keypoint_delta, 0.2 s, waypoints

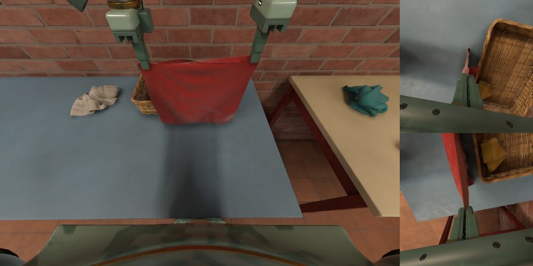R 148 184 373, 1 100 -1, -2 1 100, 2. L -152 201 370, 0 100 -1, 0 1 100, 2. Base. Head 0 56. Camera 497, 0 83 56, 100 0 0

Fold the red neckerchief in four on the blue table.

R501516473500499504500499495 L500516473500499495500499504 B500500500
